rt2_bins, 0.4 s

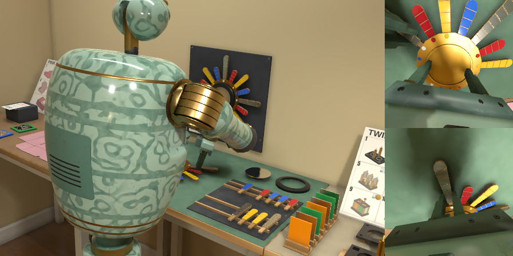R 502 53 17, -16 23 -96, -83 -56 0, 17. L 442 142 28, 0 0 -100, -88 47 0, 81. Base. Camera -728 -812 667, 76 56 -31, 60 -80 5

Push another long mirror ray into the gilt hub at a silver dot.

0 124 133 128 129 128 128 255 128 128 128 128 128 128 53 128 128 128
